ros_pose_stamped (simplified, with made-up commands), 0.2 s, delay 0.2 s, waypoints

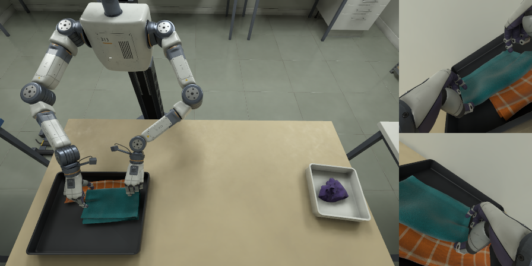R 748 -103 55, 6 12 -99, 100 1 6, 46, tips 15 5 124, 15 89 125, 6 43 74, -10 40 66, -21 39 60. L 713 86 56, 30 -12 -95, -95 0 -30, 22, tips 15 -21 124, 15 -73 125, 7 -43 74, -10 -40 66, -21 -39 60. Base. Camera 1000 383 992, -54 1 -84, 0 100 2
right_pose: {position: {x: 0.7478, y: -0.1032, z: 0.0552}, orientation: {x: -0.702, y: -0.709, z: -0.063, w: 0.022}}
right_gripper: {position: 0.0464}
right_thumb: {thumb_x: 0.0154, thumb_y: 0.0047, thumb_z: 0.1242}
right_index: {index_x: 0.0152, index_y: 0.0889, index_z: 0.1254}
right_middle: {middle_x: 0.0064, middle_y: 0.0435, middle_z: 0.0744}
right_ring: {ring_x: -0.0099, ring_y: 0.0399, ring_z: 0.0658}
right_little: {little_x: -0.0214, little_y: 0.0389, little_z: 0.0596}
left_pose: {position: {x: 0.7132, y: 0.0860, z: 0.0565}, orientation: {x: -0.691, y: 0.704, z: -0.152, w: 0.065}}
left_gripper: {position: 0.0220}
left_thumb: {thumb_x: 0.0151, thumb_y: -0.0210, thumb_z: 0.1245}
left_index: {index_x: 0.0153, index_y: -0.0726, index_z: 0.1255}
left_middle: {middle_x: 0.0065, middle_y: -0.0434, middle_z: 0.0743}
left_ring: {ring_x: -0.0098, ring_y: -0.0398, ring_z: 0.0664}
left_little: {little_x: -0.0210, little_y: -0.0388, little_z: 0.0596}
base: {forward: 0.0000, left: 0.0000, turn_left: 0.000}

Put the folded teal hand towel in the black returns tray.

right_pose: {position: {x: 0.7386, y: -0.1045, z: 0.0828}, orientation: {x: -0.702, y: -0.709, z: -0.065, w: 0.023}}
right_gripper: {position: 0.0391}
right_thumb: {thumb_x: 0.0154, thumb_y: 0.0097, thumb_z: 0.1242}
right_index: {index_x: 0.0152, index_y: 0.0840, index_z: 0.1253}
right_middle: {middle_x: 0.0063, middle_y: 0.0435, middle_z: 0.0742}
right_ring: {ring_x: -0.0100, ring_y: 0.0398, ring_z: 0.0658}
right_little: {little_x: -0.0213, little_y: 0.0390, little_z: 0.0591}
left_pose: {position: {x: 0.7042, y: 0.0863, z: 0.0852}, orientation: {x: -0.690, y: 0.704, z: -0.153, w: 0.071}}
left_gripper: {position: 0.0223}
left_thumb: {thumb_x: 0.0152, thumb_y: -0.0207, thumb_z: 0.1245}
left_index: {index_x: 0.0153, index_y: -0.0724, index_z: 0.1255}
left_middle: {middle_x: 0.0065, middle_y: -0.0432, middle_z: 0.0743}
left_ring: {ring_x: -0.0098, ring_y: -0.0398, ring_z: 0.0663}
left_little: {little_x: -0.0207, little_y: -0.0387, little_z: 0.0597}
base: {forward: 0.0000, left: -0.0002, turn_left: 0.000}
